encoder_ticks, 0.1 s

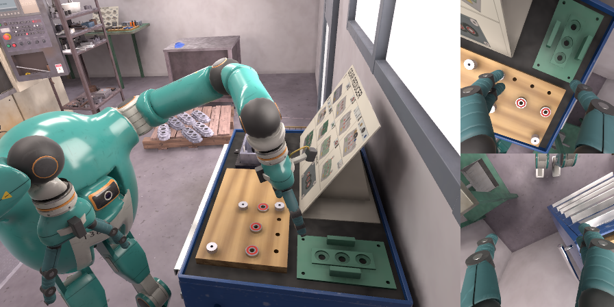R joints 110 68 -55 122 114 -103 -6, 367 -149 1073, 0 0 -100, 0 100 0, 126, tips 0 -75 146, 12 74 147, -12 74 147. L joints 127 54 -92 75 -81 91 1, 609 191 1065, 18 19 -96, 71 -71 -1, 107, tips 0 63 145, 12 -61 147, -12 -62 147. Torso joints 435. Base. Camera 842 -281 1534, -54 66 -52, 80 59 -8
3296,2820,1426,3439,3346,871,1980,126,0,-75,146,12,74,147,-12,74,147,3493,2659,1000,2903,1121,3088,2064,107,0,63,145,12,-61,147,-12,-62,147,435,0,0,2048

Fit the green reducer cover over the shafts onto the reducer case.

3298,2820,1427,3439,3347,870,1981,126,0,-75,146,12,74,147,-12,74,147,3464,2596,998,2766,1089,3034,1886,108,0,63,145,12,-62,147,-12,-62,146,435,0,0,2048
